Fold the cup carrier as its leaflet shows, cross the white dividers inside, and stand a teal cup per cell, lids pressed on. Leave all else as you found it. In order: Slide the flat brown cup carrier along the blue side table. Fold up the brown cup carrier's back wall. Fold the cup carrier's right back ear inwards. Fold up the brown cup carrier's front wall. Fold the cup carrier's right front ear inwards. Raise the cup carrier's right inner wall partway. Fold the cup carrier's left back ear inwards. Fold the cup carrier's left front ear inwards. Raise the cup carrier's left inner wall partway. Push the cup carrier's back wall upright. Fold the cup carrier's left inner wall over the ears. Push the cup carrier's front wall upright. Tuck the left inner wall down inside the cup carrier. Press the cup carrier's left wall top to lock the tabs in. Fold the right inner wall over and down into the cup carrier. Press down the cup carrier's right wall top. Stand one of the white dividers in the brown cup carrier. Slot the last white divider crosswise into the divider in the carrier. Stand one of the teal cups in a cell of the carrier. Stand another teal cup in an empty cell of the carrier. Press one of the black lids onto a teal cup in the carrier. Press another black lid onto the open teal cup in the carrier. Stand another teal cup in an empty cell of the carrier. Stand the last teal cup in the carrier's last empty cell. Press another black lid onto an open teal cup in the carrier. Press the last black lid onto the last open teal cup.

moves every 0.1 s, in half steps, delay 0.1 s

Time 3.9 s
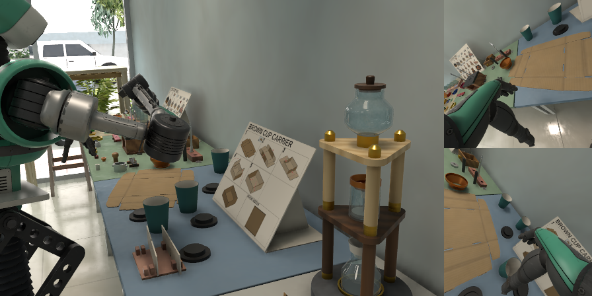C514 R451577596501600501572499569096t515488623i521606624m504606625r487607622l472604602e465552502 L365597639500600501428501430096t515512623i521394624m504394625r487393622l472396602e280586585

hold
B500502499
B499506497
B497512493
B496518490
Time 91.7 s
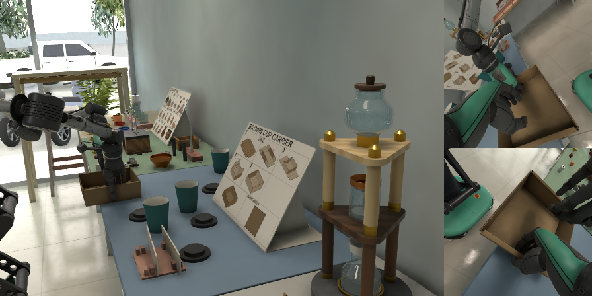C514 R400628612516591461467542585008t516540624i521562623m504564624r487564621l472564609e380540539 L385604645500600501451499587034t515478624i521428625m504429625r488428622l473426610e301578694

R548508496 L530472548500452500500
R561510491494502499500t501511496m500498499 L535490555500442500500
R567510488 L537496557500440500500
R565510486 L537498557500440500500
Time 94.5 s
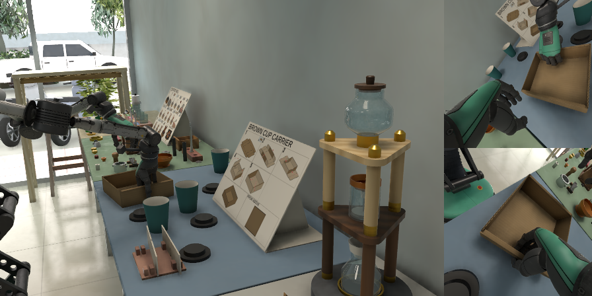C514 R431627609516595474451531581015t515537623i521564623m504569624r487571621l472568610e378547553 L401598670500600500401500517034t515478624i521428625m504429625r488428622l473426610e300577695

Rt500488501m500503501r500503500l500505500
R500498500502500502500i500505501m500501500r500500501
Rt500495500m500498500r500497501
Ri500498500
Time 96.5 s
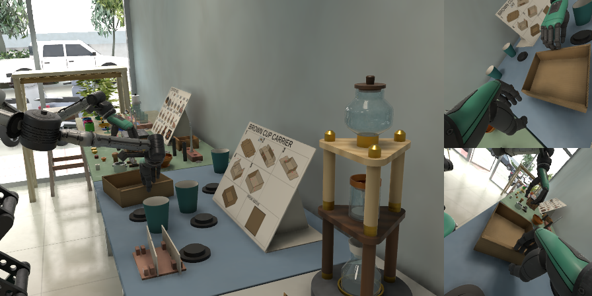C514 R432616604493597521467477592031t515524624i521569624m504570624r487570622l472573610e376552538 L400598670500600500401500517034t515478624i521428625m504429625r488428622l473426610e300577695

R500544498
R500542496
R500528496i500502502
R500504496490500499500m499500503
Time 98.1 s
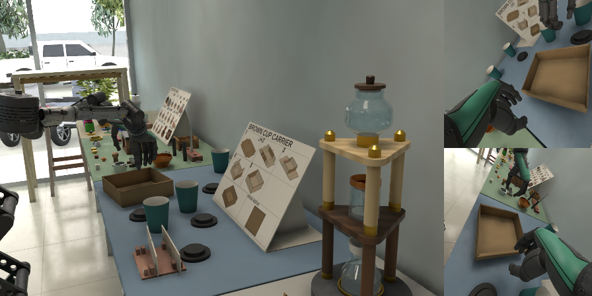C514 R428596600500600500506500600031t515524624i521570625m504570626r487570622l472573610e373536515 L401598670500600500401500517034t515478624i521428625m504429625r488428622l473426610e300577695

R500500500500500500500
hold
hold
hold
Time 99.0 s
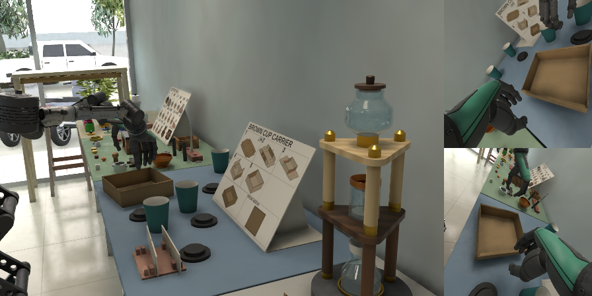C514 R428596599500600500506500600031t515524624i521570625m504570626r487570622l472573610e373536515 L401598670500600500401500517034t515478624i521428625m504429625r488428622l473426610e300577695

hold
Lt500504501i500495501m500498500r500501499
Lt500514502i501484502m500489501r500513493l501506499
Lt500526501i502476501m501477502r501527477l505525489
Lt500529498i502472498m502470500r502530457l507535470
Lt500522497m502475499r504518454l505527456
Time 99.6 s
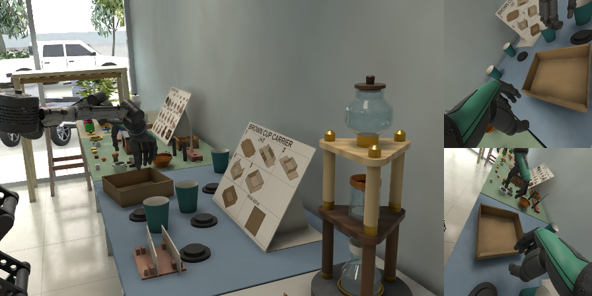C514 R428596599500600500506500600031t515524624i521570625m504570626r487570622l472573610e373536515 L401598670500600500401500517070t515496626i523409627m505413627r486449607l474443604e300577695

Lr502506471l503511463
Li500497499l501501481
Lr500500498l500499493
Lr499499496l500499497
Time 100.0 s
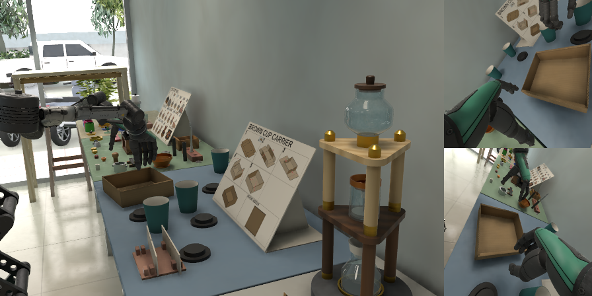C514 R428596599500600500506500600031t515524624i521570625m504570626r487570622l472573610e373536515 L401598670500600500401500517096t515512623i524395624m506394626r491460570l479462562e300577695

Rt500496501i500505501m500502500r500499499
Rt500485502i501517503m500511502r501487493l501494498 Lr500500498
Rt500473501i502525502m501524502r502473476l505476488 Lr500500499
Rt500469498i503530498m502531500r502471456l507466469
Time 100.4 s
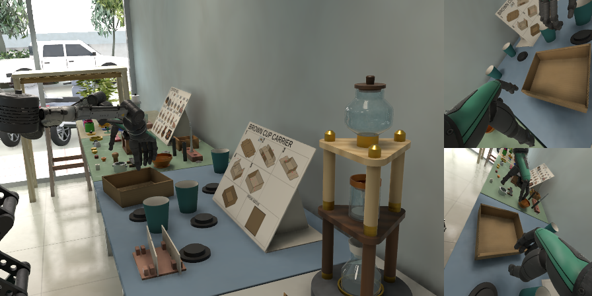C514 R428596599500600500506500600048t515516626i521581628m504576627r488563618l473569608e373536515 L401598670500600500401500517096t515512623i523394624m506394626r490460567l479461560e300577695

Rt500477497i502520496m502526498r502482457l505475459
Rr501496469l502490466
Rl500499482
Rr500501496l501500495
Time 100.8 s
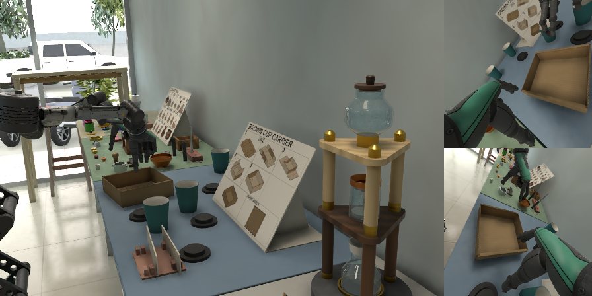C514 R428596599500600500506500600096t515488623i524604625m506606626r490539569l479539566e373536515 L401598670500600500401500517096t515512623i523394624m506394626r490460566l479461560e300577695

Rr500500498l501500498
Rr500501499l501500498 B504493500
Rl500500498 B511482500
Rl500500498 B519470499
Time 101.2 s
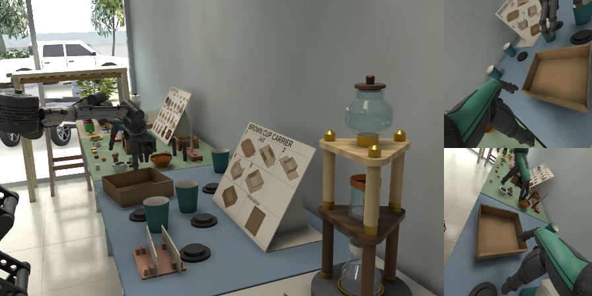C514 R429595599501600500506500600096t515488623i524605625m506606626r490540566l479539562e376536513 L402598669500600500401500517096t515512623i523394624m506394626r490460566l479461560e303577693

B525460499
Rl500500498 B530453498
B531450498
B530452498
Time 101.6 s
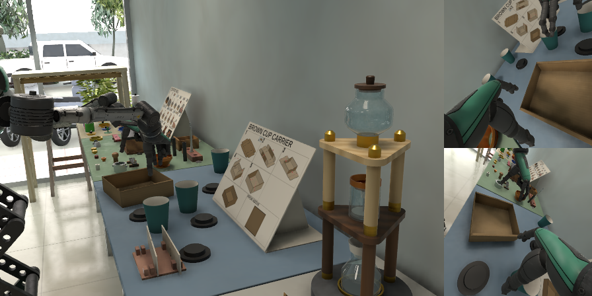C514 R447596584500600500506500600096t515488623i524605625m506606626r490541566l479539560e394536498 L420598655500600500401500517096t515512623i523394624m506394626r490460566l479461560e322577679

B527457499
B522465499
B515475499
B507488500
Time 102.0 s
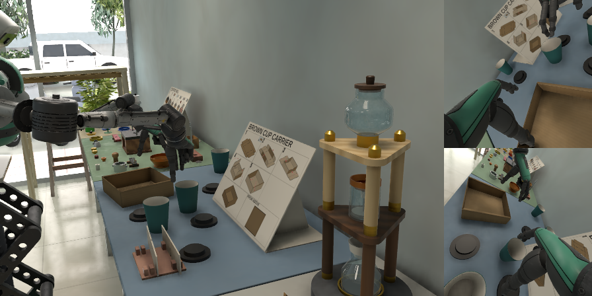C514 R464596571500600501507499600096t515488623i524605625m506606626r490541566l479539560e408536486 L437599641499600501402499517096t515512623i523394624m506394626r490460566l479461560e337577667

hold
hold
R494496505
hold
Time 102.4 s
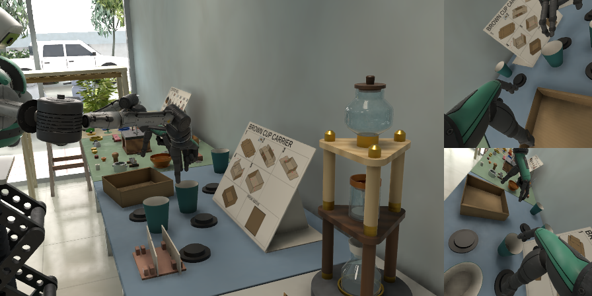C514 R464595570500600500506500600096t515488623i524605625m506606626r490541566l479539560e409536486 L437598641500600500402500517096t515512623i523394624m506394626r490460566l479461560e337577667

hold
hold
hold
hold
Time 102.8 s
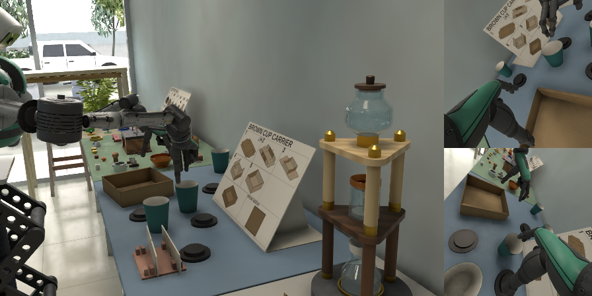C514 R465596570500600500507500600096t515488623i524605625m506606626r490541566l479539560e409536486 L438598640500600500402500517096t515512623i523394624m506394626r490460566l479461560e338577667

hold
R495504446502522504500t500501501i500498501m500499500 L450506528490474499500t500495502i500501501m500501500
R489506395507546507500t500506502i500493501m500493500 L399512559480446496500t500489502i500507501m500507500
R481504371509554509500t500511502i500488501m500488500 L374512569477436494500t500484501i500512501m500512500
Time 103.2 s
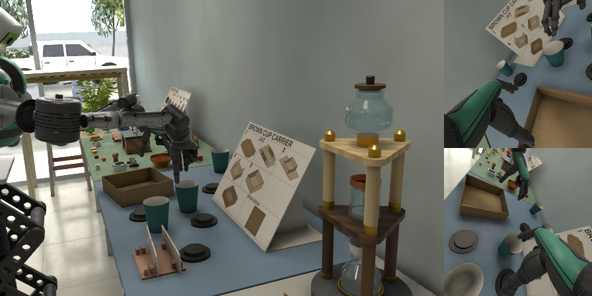C514 R464597562498600501518499598096t515489623i524604625m506606626r490541566l479539560e403535476 L431600645501600495400501504096t515510624i523395625m506394626r490460566l479461560e325581670

R479504373507554511500t500515501i500489500m500489500 L372510569478434496500t500488501i500514501m500511500
R485508375507554511500i500490500m500489500 L376512571476434498500t500493500i500512500m500511500e352500503
R487510377507554511500t500508500i500490500m500488500 L385514566478440498500i500511500m500512500e362494486
R487508377507554509500t500509500i500489500m500488500 L429508542488462499500t500500498i500510500m500512500e415492487
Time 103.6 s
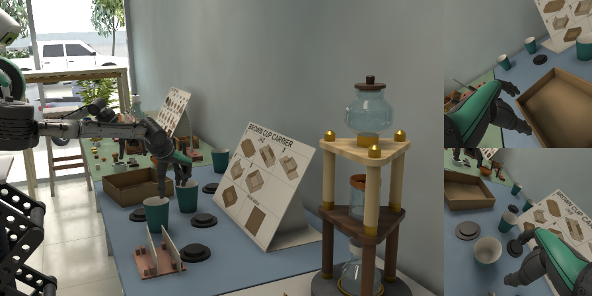C514 R460598535493599510556495583072t515504625i524589626m506592626r490541566l479539560e384532458 L405602659511597480410502457070t515496626i523412626m506408626r490460566l479461560e293581671

R485508375507552509500t500512500i500490500m500488500 L475502514t500494499i500511500m500512500
R487510375507552511500i500490500m500488500 L496500502t500490500i500512500m500512500
R487512377507552511500t500508500i500488500m500488500 Lt500490500i500512500m500512500
R486514381505550510500t500509500i500489500m500488500e434486476 L500500502t500490500i500511500m500513500
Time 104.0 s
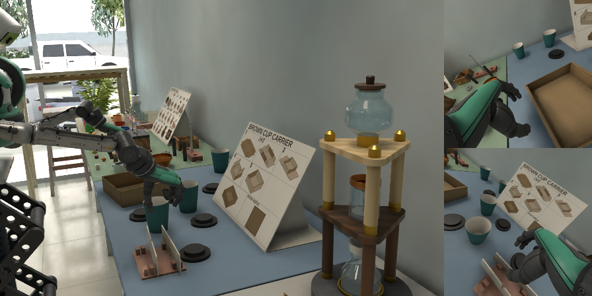C514 R457600509492598519584497554047t515515625i524576626m506576626r490541566l479539560e367527450 L399603662514597478415500447050t515489625i523425626m506424626r490460566l479461560e289580671

R485524393505546510500t500510500m500494500 Lt500490500i500506500m500506500
R490548433505530506500t500503499i500496499m500498499 Lt500490500i500504500m500505500
R495566470500512502500t501515496i499491497m500491497r500500498l500501498 Lt500496500
R501548494t500503500i500499500m500499500r500499500l500501500 Lt501491498i500506498m500507498r500500499l500500499
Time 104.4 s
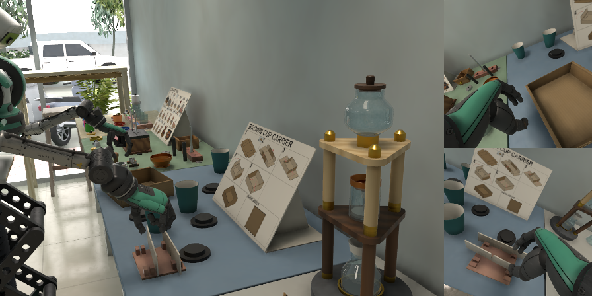C514 R454608490493596526596500528029t515523624i524566625m506568625r490541566l479539559e362526448 L399603662514597478415500447029t515478625i523434626m506433626r490460566l479461560e289580671

R502518500t500508498i500497499m500497499r500500499l500500499 Lt500498500i500500499m500501500r500501500l501500500
Rt499496501i501504501m500504501r500500501l500500501 Lt500496499i500501499m500501499r500501500
Lt501489497i499503499m500504498r500500498l500500498
Rm500502501 Lt500499500i500498501m500499500r500499500l499500500
